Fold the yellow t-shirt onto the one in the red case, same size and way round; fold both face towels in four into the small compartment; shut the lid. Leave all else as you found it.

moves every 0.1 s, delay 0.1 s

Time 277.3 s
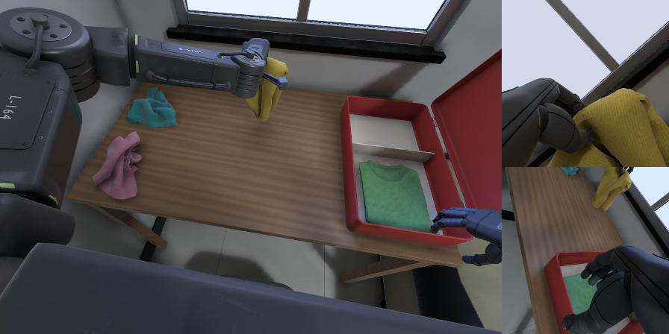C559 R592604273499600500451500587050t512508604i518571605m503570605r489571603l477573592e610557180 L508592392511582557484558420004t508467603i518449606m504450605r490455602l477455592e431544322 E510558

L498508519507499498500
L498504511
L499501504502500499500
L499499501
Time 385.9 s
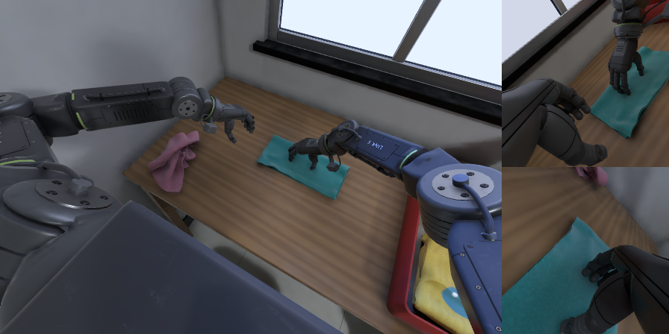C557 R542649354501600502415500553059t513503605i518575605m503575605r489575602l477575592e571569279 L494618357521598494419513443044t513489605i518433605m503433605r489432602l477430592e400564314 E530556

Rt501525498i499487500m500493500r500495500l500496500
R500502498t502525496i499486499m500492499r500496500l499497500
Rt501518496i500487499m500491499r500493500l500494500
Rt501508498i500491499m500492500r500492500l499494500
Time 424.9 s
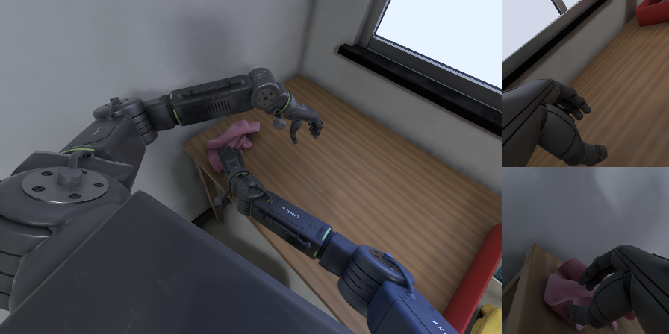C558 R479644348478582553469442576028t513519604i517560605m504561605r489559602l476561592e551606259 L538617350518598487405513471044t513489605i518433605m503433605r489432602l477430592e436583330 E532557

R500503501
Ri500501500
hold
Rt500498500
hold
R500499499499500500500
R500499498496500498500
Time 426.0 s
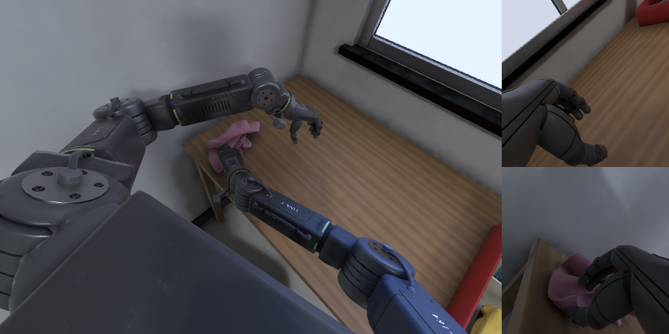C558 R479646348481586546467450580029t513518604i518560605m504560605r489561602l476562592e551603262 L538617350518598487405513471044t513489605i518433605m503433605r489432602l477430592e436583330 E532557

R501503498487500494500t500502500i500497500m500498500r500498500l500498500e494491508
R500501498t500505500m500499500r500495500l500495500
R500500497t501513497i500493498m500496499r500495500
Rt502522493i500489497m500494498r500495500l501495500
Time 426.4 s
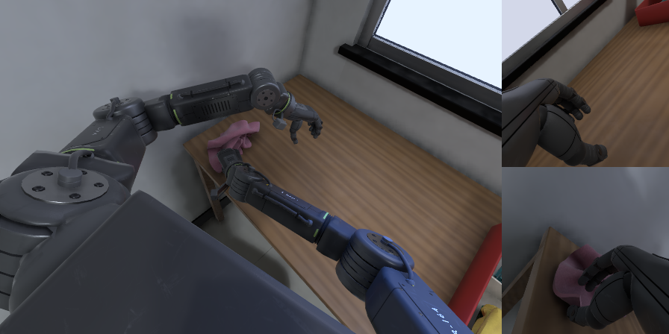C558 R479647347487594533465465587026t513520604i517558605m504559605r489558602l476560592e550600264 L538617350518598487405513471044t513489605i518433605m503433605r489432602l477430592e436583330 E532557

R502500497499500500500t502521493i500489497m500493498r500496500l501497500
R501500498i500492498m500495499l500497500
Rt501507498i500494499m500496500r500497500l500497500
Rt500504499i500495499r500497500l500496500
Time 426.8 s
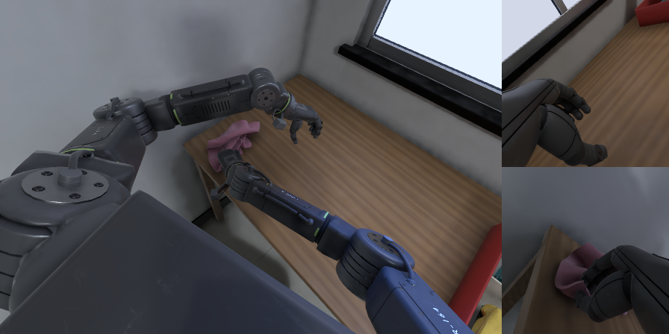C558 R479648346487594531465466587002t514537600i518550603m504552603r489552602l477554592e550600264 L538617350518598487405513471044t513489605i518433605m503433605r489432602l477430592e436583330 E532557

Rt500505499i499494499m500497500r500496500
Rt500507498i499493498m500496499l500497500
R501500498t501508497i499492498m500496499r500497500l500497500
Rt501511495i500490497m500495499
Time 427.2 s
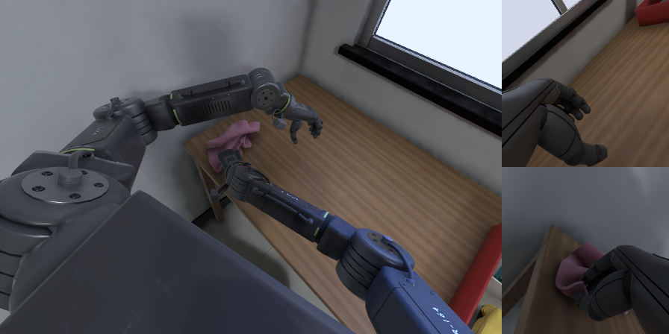C558 R479648346487594531464466587001t514537601i517550604m504550604r489549602l477550592e550600264 L538617350518598487405513471044t513489605i518433605m503433605r489432602l477430592e436583330 E532557

Rt501512495i500489497r500498500l500498500
Rt501513494i500489496m500495498
R500500498t501514494i499488496m500494498r500498500l500498500
Rr500498500
Rt501515493l500498500
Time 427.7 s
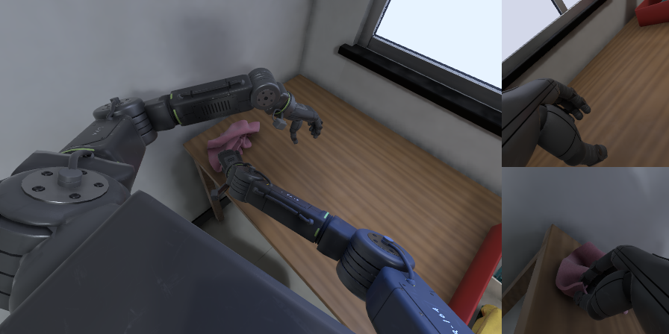C558 R479648346487594531464466587000t514536602i518549605m503549604r489546602l477547592e550600264 L538617350518598487405513471044t513489605i518433605m503433605r489432602l477430592e436583330 E532557

Ri500487495m501494498r500498500
hold
Rl500499500
Rt501516493
hold
Ri498487495
Rm500493497r500499500l500499500
Rt501516492
Ri499486494
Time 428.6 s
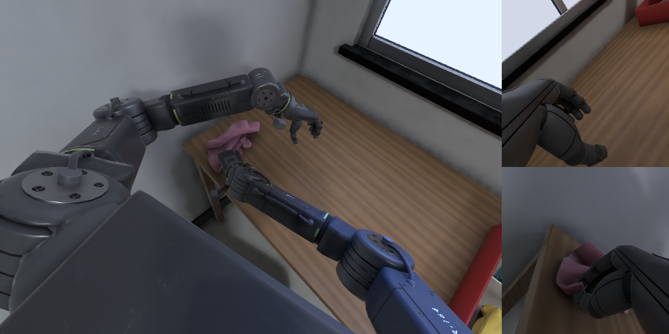C558 R479648346487594531464466587000t514536602i517549606m504548605r489543602l476544592e550600264 L538617350518598487405513471044t513489605i518433605m503433605r489432602l477430592e436583330 E532557

R501498498
R504495495501500500500
R509490491502501501500
R515483485503501501500
R520478480504502502500
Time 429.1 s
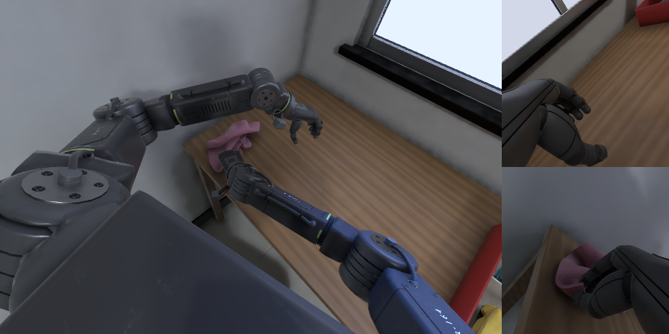C558 R480647345487594532465465587000t514536602i517549605m504548605r489542602l476544592e552601263 L538617350518598487405513471044t513489605i518433605m503433605r489432602l477430592e436583330 E532557

R525474477504502502500
R529473475504503501500
R534474474503504501500e539501483
R537474473502504500500
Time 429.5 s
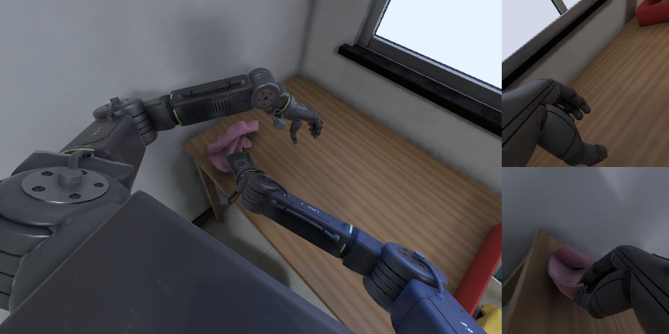C558 R488639338486592537468461586000t514536602i517549605m504548605r489542602l476544592e564603258 L538617350518598487405513471044t513489605i518433605m503433605r489432602l477430592e436583330 E532557

R541474472501504500500
R543474471500504500500
R545474471500505500500e542492477
R545474471500505500500e542489476
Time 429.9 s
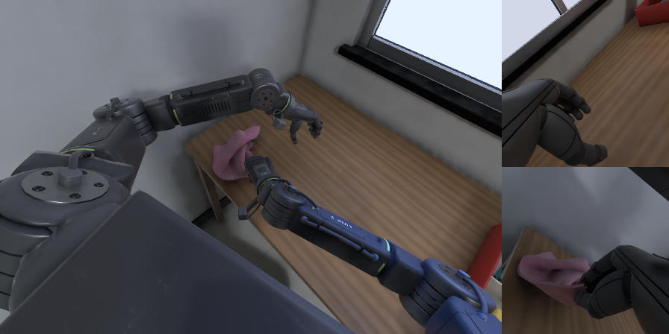C558 R501630328488591539472459587000t514536602i517549605m504548605r489542602l476544592e578603251 L538617350518598487405513471044t513489605i518433605m503433605r489432602l477430592e436583330 E532557

R546474471500505500500e541487475
R546474471499505500500e540485473
R547473473499505500500e538483473
R547472475499505500500e536480472
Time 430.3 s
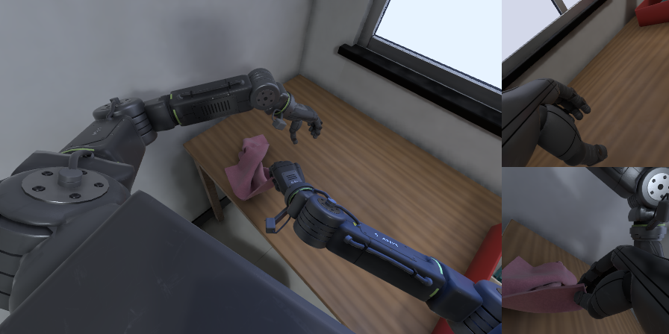C558 R517621319490591540477459588000t514536602i517549605m504548605r489542602l476544592e592599242 L537617350518598487405513471044t513489605i518433605m503433605r489432602l477430592e436583330 E532557

R547471477499506500500e535477472
R547469480498507499500
R547468482498507499500
R548468484498507499500
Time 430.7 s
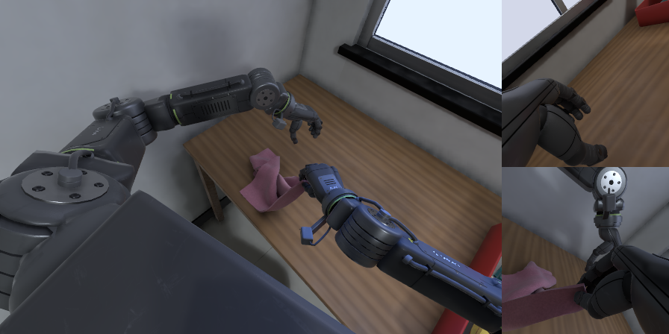C558 R533611310492591540483460590000t513536602i517549605m504548605r489542602l476544592e604592232 L537617350518598487405513471044t513489605i518433605m503433605r489432602l477430592e435583330 E532557

R548467485498508500500t502517492
R548467486498508500500
R547466487497508500500e523462471
R547466488497508499500e521460470
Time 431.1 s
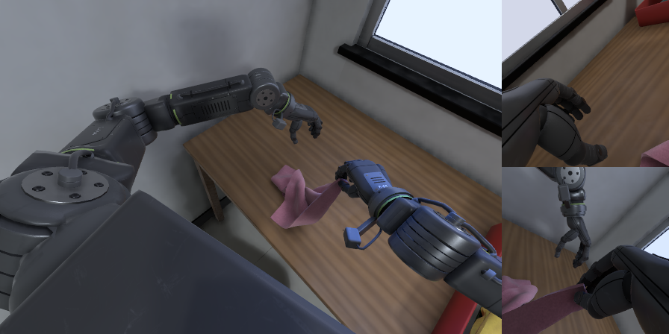C558 R549600305496592538491462592000t513536602i517549605m504548605r489542602l476544592e613581222 L537617350518598487405513471044t513489605i518433605m503433605r489432602l477430592e435583330 E532557

R546463489497508499500
R544461491498508499500
R540457494498508500500
R537454497498509500500
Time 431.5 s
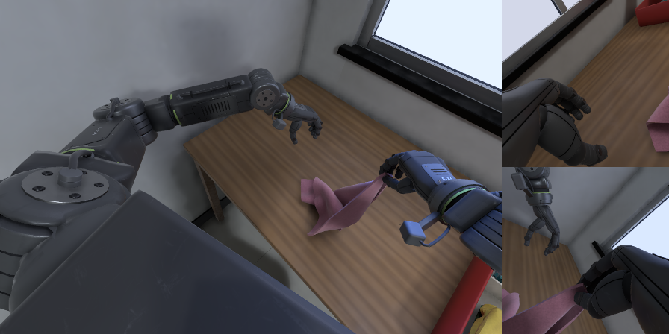C558 R565588301500594535500465594000t513536602i517549605m504548605r489542602l476544592e619568212 L537618350518598487405513471044t513489605i518433605m503433605r489432602l477430592e435583330 E532557

R534451500498509500500
R531449503498509500500
R528448505498508500500e503473506
R526449506499508500500e502469507
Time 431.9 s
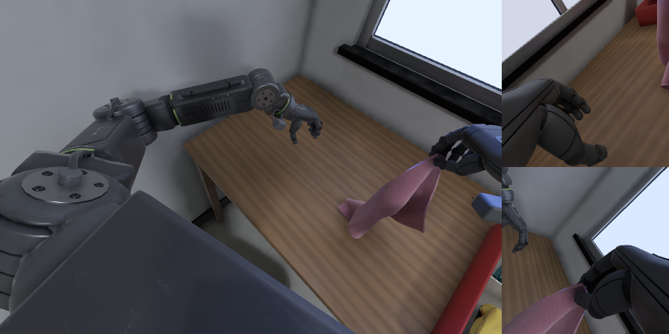C558 R578572301503594533510467594000t513536602i517549605m504548605r489542602l476544592e621558208 L537618350518598487405513471044t513489605i518433605m503433605r489432602l477430592e435583330 E532557

R521456505499507499500e501468505 Le500501500
R516465503499506499500e501473502
R509479501i500486495e500483502
R504490500500502500500e500493501
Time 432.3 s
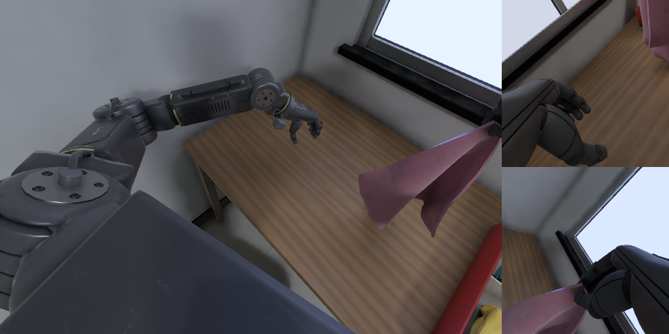C558 R586556303506595531518469593000t513536602i517549605m504548605r489542602l476544592e622548210 L537617350518598487405513471044t513489605i518433605m503433605r489432602l477430592e435583330 E532557

Re500496499
Ri499486494m500493497
Rr500499500l500499500
hold
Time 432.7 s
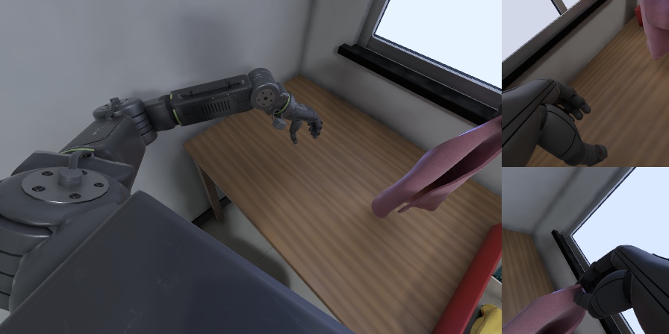C558 R587553303506595530519469593000t513536602i519548606m503548605r489542602l476544592e622545209 L537617350517598487405513471044t513489605i518433605m503433605r489432602l477430592e435583330 E532557

hold
hold
hold
R499499501 L498499500 B500500499
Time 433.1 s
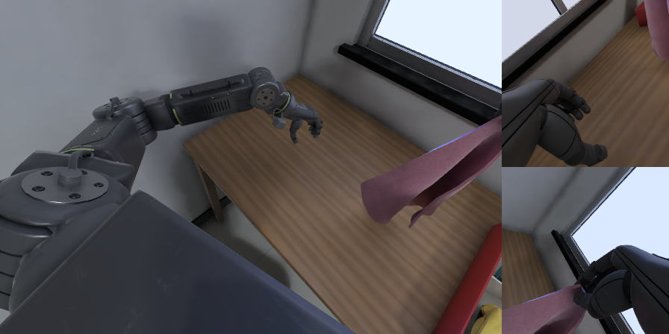C558 R587553303506595530519469593000t514536603i519548606m503548605r489541602l476543592e622545209 L537617350518598487405513471044t513489605i518433605m503433605r489432602l477430592e435583330 E532557

R497499502500499500500 L495499500500499500500 B500500496
R495499504500498500500 L492499501 B500500493
R493499506 L490500502500498500500 B500500490
R491499508500497500500 L487499503500497500500 B500500488
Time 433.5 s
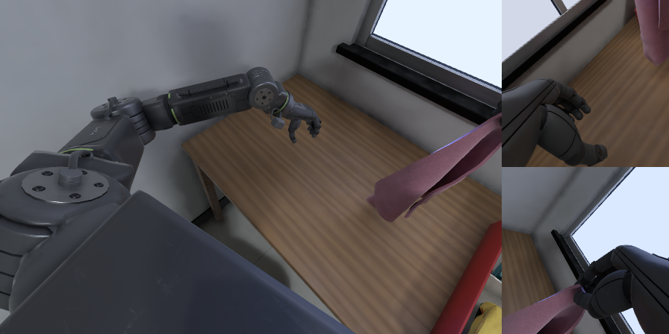C558 R587553304506595530518469593000t514536603i519548606m503548605r489541602l476543592e622545210 L536617350518598487405513471044t513489605i518433605m503433605r489432602l477430592e434582330 E532557

R489500510500497500500 L484499504500496500500 B500500485
R487500512501496500500 L481499505500496500500 B500500483
R486500513501495500500 L479500505500496500500 B500500481
R485499514501495500500 L477500505500495500500 B500500480
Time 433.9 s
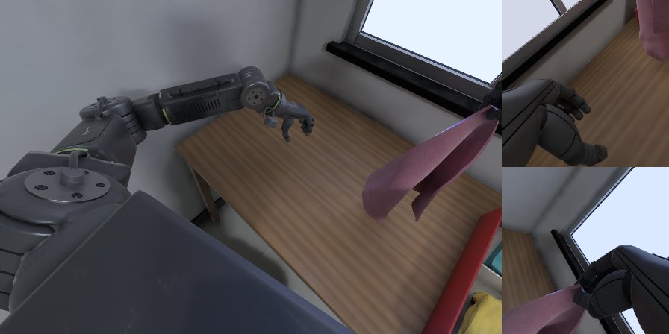C558 R583553307505595531515469594000t513536603i519548606m503548605r489541602l476543592e621545215 L531617352518598488407513467044t513489605i518433605m503433605r489432602l477430592e430581329 E532557

R483499515500494500500 L475500505500495500500 B500500478
R482499515500495500500 L474499505500494500500 B500500477
R481499516500494500500 L473499504500495500500 B500500476
R480499515501494500500 L473499504500494500500 B500500475
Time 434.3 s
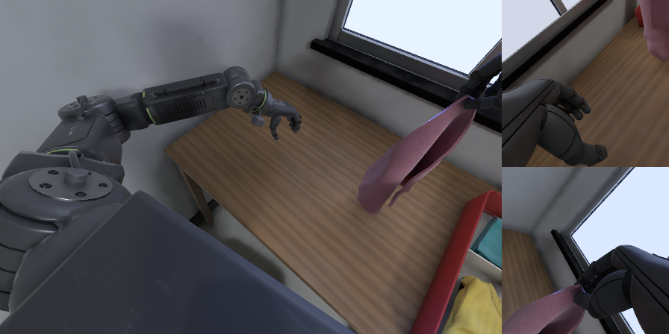C558 R578553313502595531509469595000t514536603i519548606m503548605r489541602l476543592e620545222 L523617354519598489409513461044t513489605i518433605m503433605r489432602l477430592e422579327 E532557

R480499515501494500500 L473499504500494500500 B500500475
R480499514501494500500 L473500504500494500500 B500500476
R481499514500495500500 L473500503500495500500 B500500477
R481500513500495500500 L474500502500495500500 B500500478
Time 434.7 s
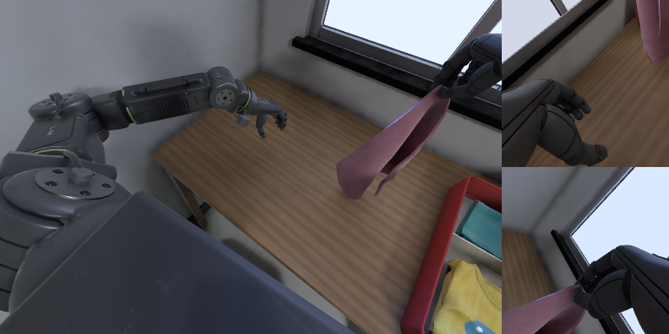C558 R571553319500595531502469595000t514536603i519548606m503548605r489541602l476543592e618545230 L514617356520598491412514455044t513489605i518433605m503433605r489432602l477430592e414574324 E532557

R482500512500495500500 L475499501500495500500 B500500479
R483499511500495500500 L478499501500495500500 B500500480
R484499509501495500500 L480499500500496501500 B500500482
R486499508501496500500 L482499500500496500500 B500500484
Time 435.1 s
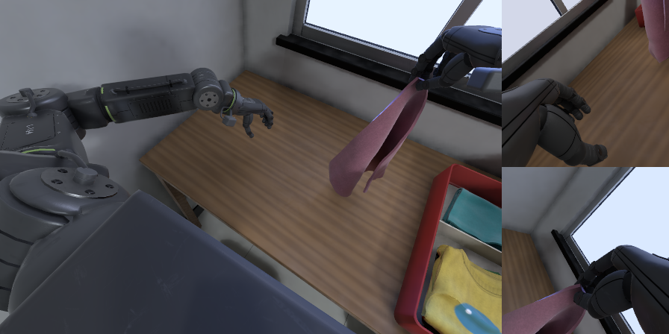C558 R565553324499595531496469595000t514536603i519548606m503548605r489541602l476543592e616545237 L505617357521598492415514449044t513489605i518433605m503433605r489432602l477430592e408569320 E532557

R488499506501497500500 L484499499500497500500 B500500487
R491499505500498500500 L487499499500497500500 B500500490
R493499503500498500500 L491499499 B500500492
R496500502 L494500499 B500500495
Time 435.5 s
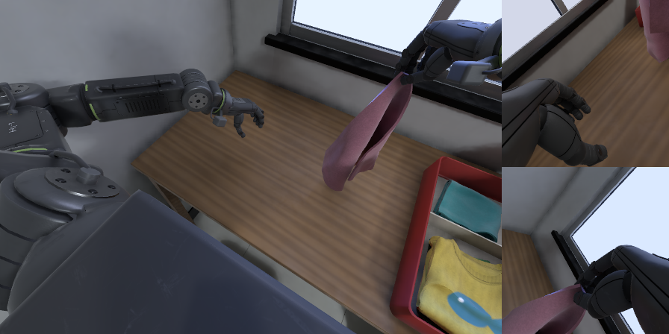C558 R560553327497595531492469595000t514536603i519548606m503548605r489541602l476543592e614545241 L500617358521598493417514446044t513489605i518433605m503433605r489432602l477430592e404565318 E532557

hold
R499499499
hold
hold
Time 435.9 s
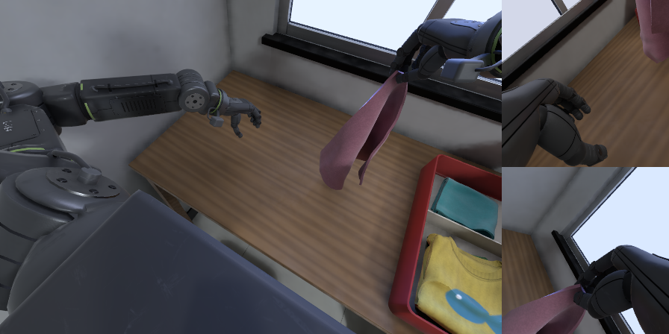C558 R559553328497595531491469595000t514536603i519548606m503548605r489541602l476543592e614545242 L498617358521598493417513445044t513489605i518433605m503433605r489432602l477430592e403564317 E532557

hold
hold
hold
hold
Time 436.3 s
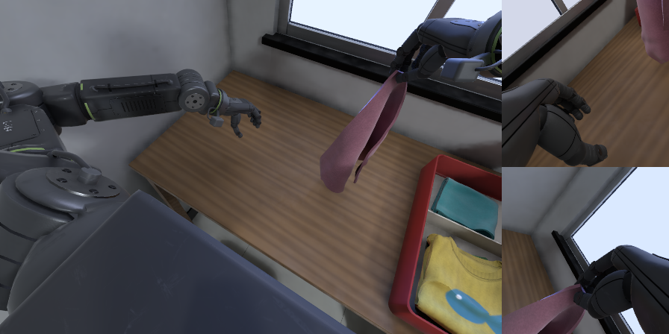C558 R559553328497595531491469595000t514536603i519548606m503548605r489541602l476543592e614545242 L498617358521598493417513445044t513489605i518433605m503433605r489432602l477430592e403564317 E532557

hold
hold
hold
hold
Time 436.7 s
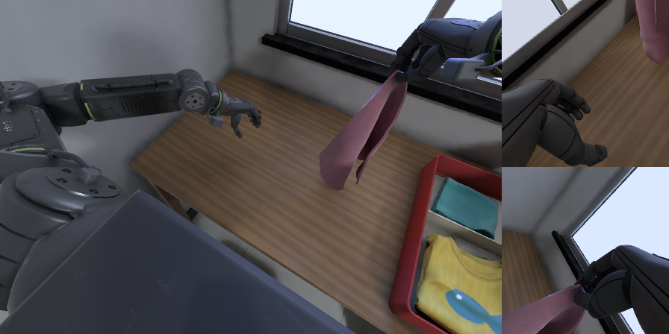C558 R559553328497595531491469595000t514536603i519548606m503548605r489541602l476543592e614545242 L498617358521598493417513445044t513489605i518433605m503433605r489432602l477430592e403564317 E532557

hold
hold
hold
hold
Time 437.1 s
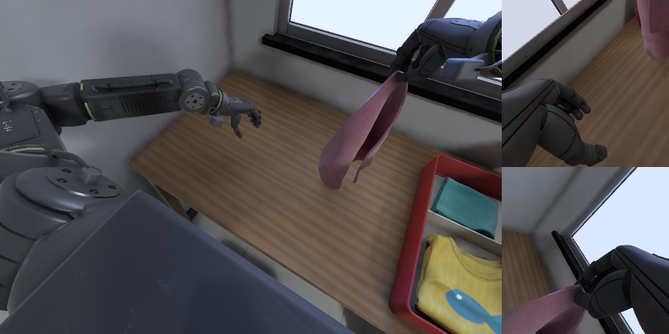C558 R559553328497595531491469595000t514536603i519548606m503548605r489541602l476543592e614545242 L498617358521598493417513445044t513489605i518433605m503433605r489432602l477430592e403564317 E532557

hold
hold
hold
hold
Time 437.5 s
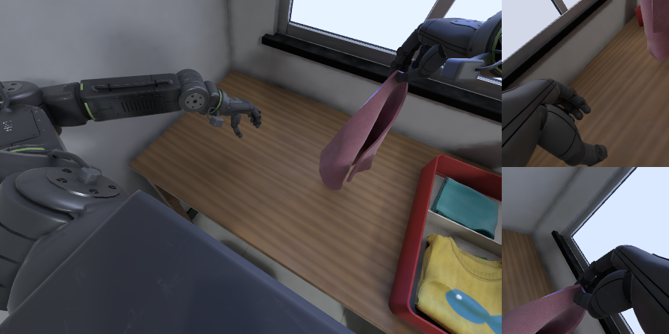C558 R559553328497595531491469595000t514536603i519548606m503548605r489541602l476543592e614545242 L498617358521598493417513445044t513489605i518433605m503433605r489432602l477430592e403564317 E532557

hold
hold
hold
hold
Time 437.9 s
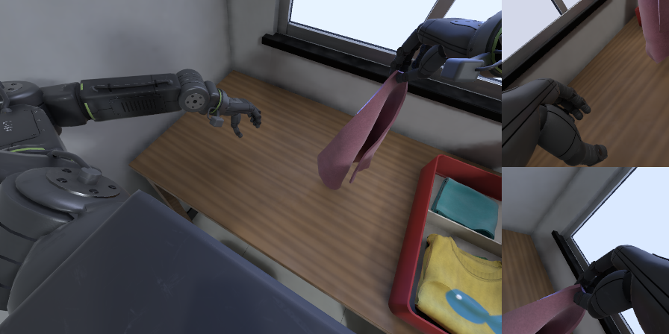C558 R559553328497595531491469595000t514536603i519548606m503548605r489541602l476543592e614545242 L498617358521598493417513445044t513489605i518433605m503433605r489432602l477430592e403564317 E532557

hold
hold
hold
hold
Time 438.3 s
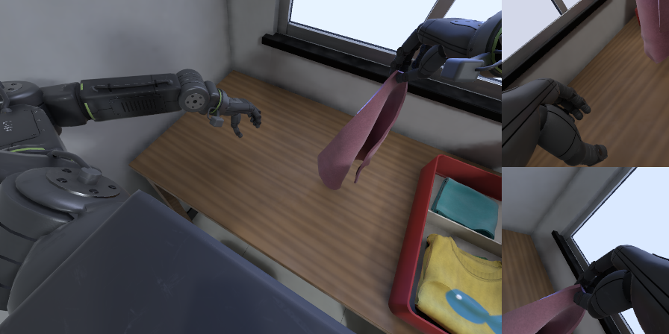C558 R559553328497595531491469595000t514536603i519548606m503548605r489541602l476543592e614545242 L498617358521598493417513445044t513489605i518433605m503433605r489432602l477430592e403564317 E532557

hold
hold
hold
hold
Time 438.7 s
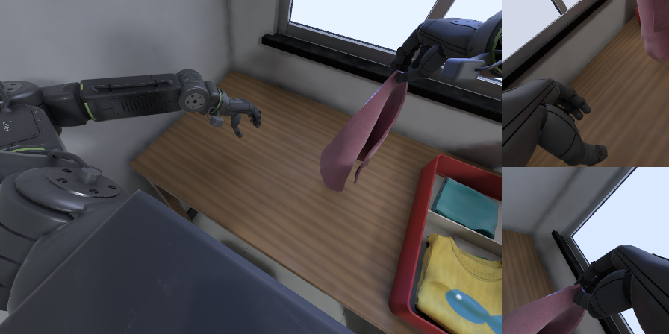C558 R559553328497595531491469595000t514536603i519548606m503548605r489541602l476543592e614545242 L498617358521598493417513445044t513489605i518433605m503433605r489432602l477430592e403564317 E532557

hold
hold
hold
hold
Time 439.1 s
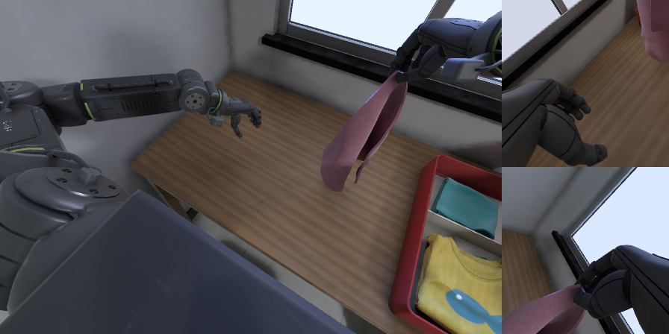C558 R559553328497595531491469595000t514536603i519548606m503548605r489541602l476543592e614545242 L498617358521598493417513445044t513489605i518433605m503433605r489432602l477430592e403564317 E532557

hold
hold
hold
hold
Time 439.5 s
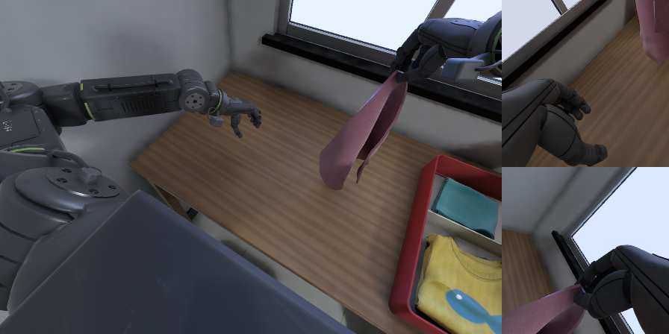C558 R559553328497595531491469595000t514536603i519548606m503548605r489541602l476543592e614545242 L498617358521598493417513445044t513489605i518433605m503433605r489432602l477430592e403564317 E532557

hold
hold
hold
hold
